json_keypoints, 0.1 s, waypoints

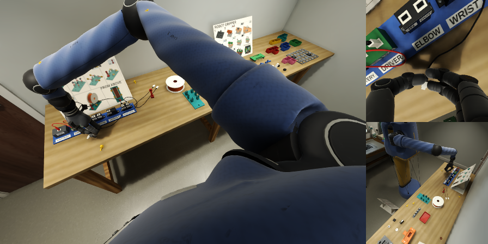R 721 214 883, -5 4 -100, -61 -79 0, 0, tips 0 -14 159, 15 6 159, -15 11 161. Base. Camera 121 -38 1559, 50 -29 -82, -50 -87 0
{"arm": {"points": [727.2, 209.4, 1003.0, 726.9, 222.4, 883.3, 714.8, 206.5, 883.3], "thumb": [0.0, -13.8, 158.9], "index": [15.2, 5.8, 158.6], "middle": [-15.2, 11.2, 161.4]}, "base": [0.0, 0.0, 0.000]}

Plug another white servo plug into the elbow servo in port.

{"arm": {"points": [725.3, 209.4, 1006.0, 726.6, 222.5, 886.4, 714.7, 206.5, 886.1], "thumb": [0.0, -9.7, 156.5], "index": [15.2, 6.0, 158.8], "middle": [-15.2, 5.4, 158.9]}, "base": [-0.1, 0.0, 0.001]}
